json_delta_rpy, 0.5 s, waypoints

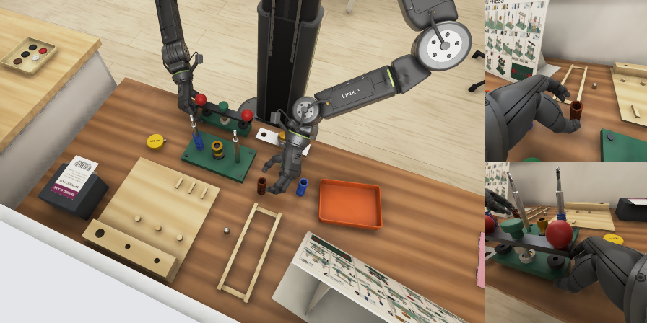R 360 -112 25, 0 68 -74, 100 0 0, 22, tips 12 16 104, 12 63 105, 5 37 53, -8 35 47, -18 35 43. L 514 167 72, 39 -52 -76, -80 -60 -1, 45, tips 12 -10 104, 20 -68 105, 5 -68 105, -8 -34 55, -18 -33 50. Base. Camera 850 268 798, -43 -22 -87, -41 91 -3

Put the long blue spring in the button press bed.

{"right": {"position": {"x": -0.1, "y": -0.3, "z": 0.5}, "grip": 0.09, "thumb": {"thumb_x": 3.7, "thumb_y": 37.7, "thumb_z": -15.8}, "index": {"index_x": 6.2, "index_y": -37.2, "index_z": -15.9}, "middle": {"middle_x": 0.0, "middle_y": 0.1, "middle_z": 0.0}, "ring": {"ring_x": -0.1, "ring_y": 0.1, "ring_z": -0.3}, "little": {"little_x": 0.3, "little_y": 0.0, "little_z": 0.0}}, "left": {"position": {"x": -43.6, "y": 69.1, "z": 38.6}, "rotation": {"roll": -0.4, "pitch": -0.4, "yaw": 5.8}, "thumb": {"thumb_x": 0.1, "thumb_y": -0.1, "thumb_z": 0.0}, "index": {"index_x": 0.0, "index_y": -0.2, "index_z": -0.1}, "middle": {"middle_x": -0.1, "middle_y": 0.4, "middle_z": -0.1}, "ring": {"ring_x": 0.0, "ring_y": 0.0, "ring_z": -0.3}, "little": {"little_x": 0.2, "little_y": -0.1, "little_z": 0.2}}}
